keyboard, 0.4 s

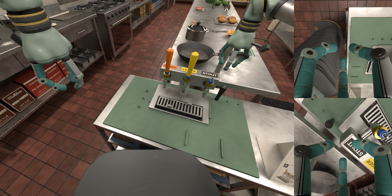R 379 311 490, 2 100 0, -100 2 7, 43, tips 0 -29 147, 25 15 146, -26 15 146. L -229 236 271, 0 100 0, -17 0 98, 28, tips 0 22 147, 19 -11 146, -19 -11 146. Base. Head 0 48. Camera 1382, 0 75 67, 100 0 0

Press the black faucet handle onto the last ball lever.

R> d45 f73 w4 e1 j1 L> x1
